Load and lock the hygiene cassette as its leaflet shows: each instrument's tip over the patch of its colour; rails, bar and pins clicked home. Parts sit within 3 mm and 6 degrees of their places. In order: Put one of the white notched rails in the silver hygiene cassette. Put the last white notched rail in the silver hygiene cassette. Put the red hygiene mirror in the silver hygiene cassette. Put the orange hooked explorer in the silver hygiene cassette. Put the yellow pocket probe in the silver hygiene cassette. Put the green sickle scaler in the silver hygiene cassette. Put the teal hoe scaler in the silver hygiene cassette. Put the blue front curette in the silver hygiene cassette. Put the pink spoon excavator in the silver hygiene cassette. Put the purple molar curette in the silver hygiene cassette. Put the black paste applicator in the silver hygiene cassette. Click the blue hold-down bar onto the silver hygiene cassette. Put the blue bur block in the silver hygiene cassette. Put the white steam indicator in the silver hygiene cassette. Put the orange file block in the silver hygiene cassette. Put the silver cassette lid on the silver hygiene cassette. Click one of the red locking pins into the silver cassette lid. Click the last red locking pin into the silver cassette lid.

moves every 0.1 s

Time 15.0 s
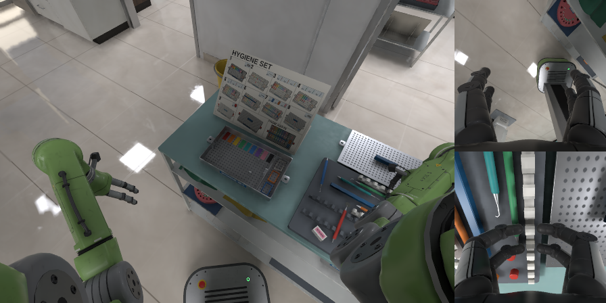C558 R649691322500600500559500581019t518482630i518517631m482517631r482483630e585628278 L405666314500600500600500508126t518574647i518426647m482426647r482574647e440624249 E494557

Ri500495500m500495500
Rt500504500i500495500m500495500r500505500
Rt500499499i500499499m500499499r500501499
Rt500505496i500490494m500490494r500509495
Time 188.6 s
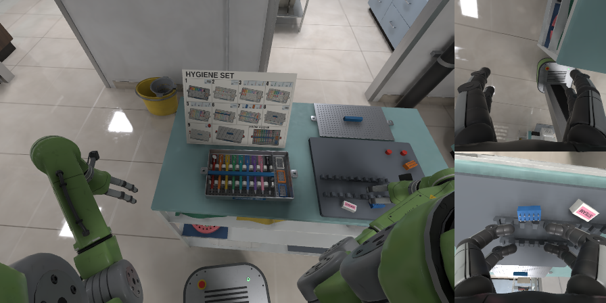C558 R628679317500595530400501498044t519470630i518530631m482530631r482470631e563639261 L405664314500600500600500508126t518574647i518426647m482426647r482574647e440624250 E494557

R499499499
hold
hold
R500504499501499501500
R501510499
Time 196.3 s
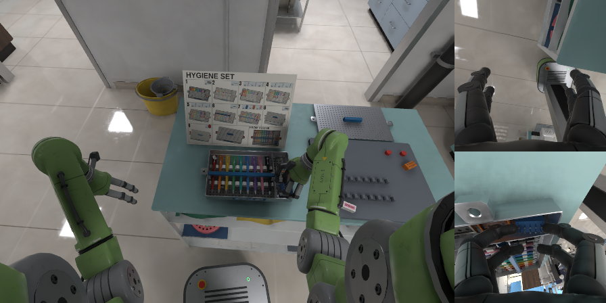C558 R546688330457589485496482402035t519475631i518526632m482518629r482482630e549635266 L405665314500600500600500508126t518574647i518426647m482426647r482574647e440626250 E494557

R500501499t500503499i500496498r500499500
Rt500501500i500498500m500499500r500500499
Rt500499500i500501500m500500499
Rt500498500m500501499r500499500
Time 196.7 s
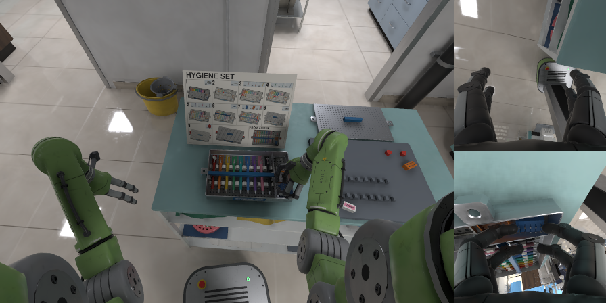C558 R545689330457589485495482402036t519474631i518526632m482518629r482481629e549635266 L405665314500600500600500508126t518574647i518426647m482426647r482574647e440626250 E494557

Rt500497500i500503500m500503500r500498500
Rt500497500i500503500m500503500r500497500
Rt500495500i500506500m500508501r500492501
Rt500497500i500503499m500509501r500491501
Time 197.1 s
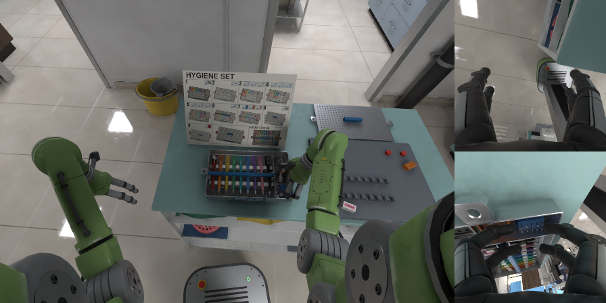C558 R545689330457589485495482402045t519470631i518530632m482524630r482476630e549635266 L405665314500600500600500508126t518574647i518426647m482426647r482574647e440626250 E494557

Ri500501499
Rt500501500i500499499
Rt500501499
Rr500499500
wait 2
R500497499
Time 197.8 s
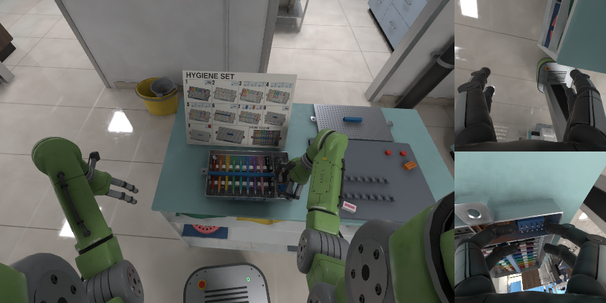C558 R545689330457589485496482402044t519470630i518530631m482529630r482471630e549635266 L405665314500600500600500508126t518574647i518426647m482426647r482574647e440626250 E494557

R500493499
R500488499
R501483500
R509478504500496500500
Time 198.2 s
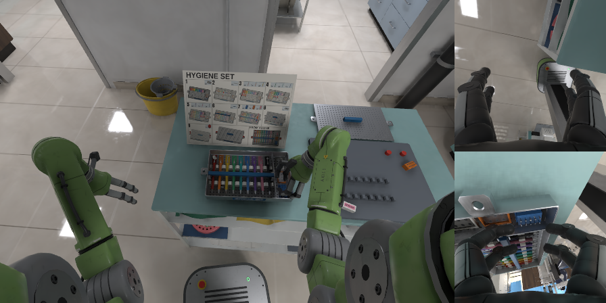C558 R546685330457589486495482402044t519470630i518530631m482529630r482471630e549633266 L405665314500600500600500508126t518574647i518426647m482426647r482574647e440626250 E494557

R519476510501492499500m500501500r500499500
R534483518502486498500
R545492523503482497500
R552497525504479497500
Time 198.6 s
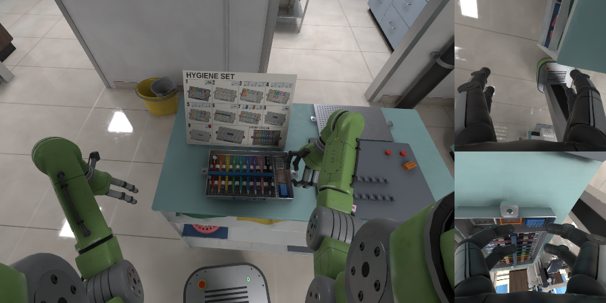C558 R556677336461590481510484402044t519470630i518530631m482530630r482470630e555623278 L405665314500600500600500508126t518574647i518426647m482426647r482574647e440626250 E494557

R554499523505477496500
R555499512506474496500
R555498497507471497500
R549498477507470497500
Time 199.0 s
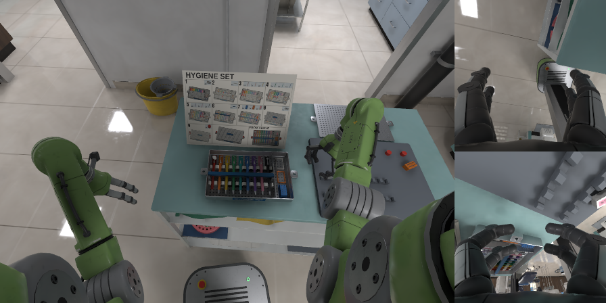C558 R579677342472593476542489410044t519470630i518530631m482530630r482470630e563615287 L405665314500600500600500508126t518574647i518426647m482426647r482574647e440626249 E494557

R540499460507471498500
R529500449506474499500
R522499445505476499500
R517500449504479500500e486494463 Le499501501
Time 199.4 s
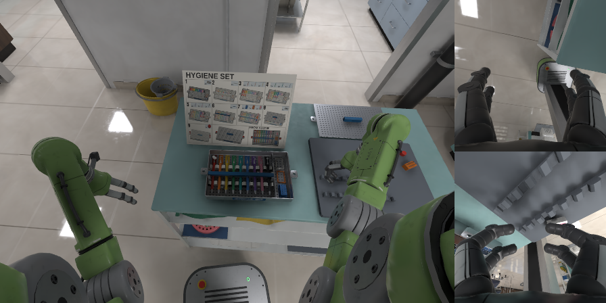C558 R596677323485596477577497436044t519470630i518530631m482530630r482470630e561614274 L405665314500600500600500508126t518574647i518426647m482426647r482574647e440626250 E494557

R514501456503483500500e488499469
R510503467502487500500e490506478
R507505476501491500500
R504505487500495500500
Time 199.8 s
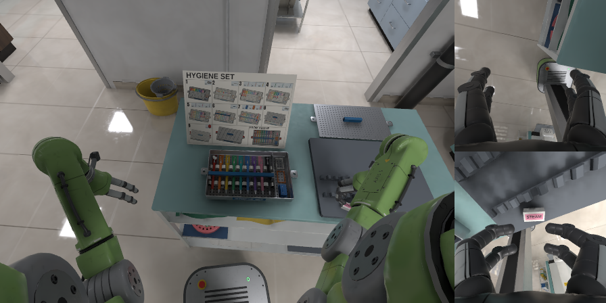C558 R600678309489597479588500452044t519470630i518530631m482530630r482470630e556615264 L405665315500600500600500508126t518574647i518426647m482426647r482574647e440626250 E494557

R501507494
R500506498
hold
R500500500
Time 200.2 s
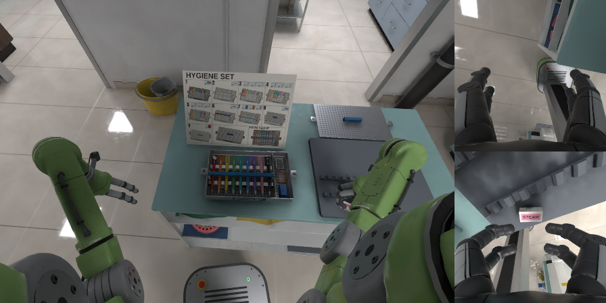C558 R601680307489597478589500454044t519470630i518530631m482530630r482470630e556616264 L405665314500600500600500508126t518574647i518426647m482426647r482574647e440626250 E494557

hold
hold
hold
R501505498
